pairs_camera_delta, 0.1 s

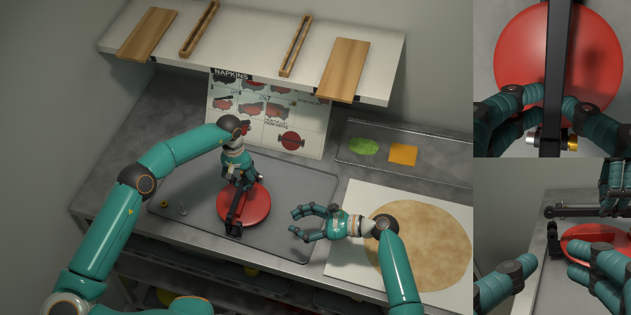R 161 175 1411, -91 -1 42, 28 -76 58, 24, tips 0 -21 146, 12 20 146, -12 20 147. L 15 80 1548, 15 68 72, -94 -12 31, 10, tips 0 14 145, 12 -13 146, -12 -13 146. Base. Camera 1374, -7 -62 -78

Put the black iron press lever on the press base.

R: position x=+0 y=+0 z=+0 grip=+1 thumb thumb_x=+0 thumb_y=+1 thumb_z=-1 index index_x=+0 index_y=+0 index_z=+0 middle middle_x=+0 middle_y=+0 middle_z=-1 | L: position x=+0 y=-1 z=-2 rotation rx=+0.1 ry=+0.1 rz=+0.1 grip=-10 thumb thumb_x=+0 thumb_y=-22 thumb_z=-11 index index_x=+0 index_y=+19 index_z=-9 middle middle_x=+0 middle_y=+17 middle_z=-8
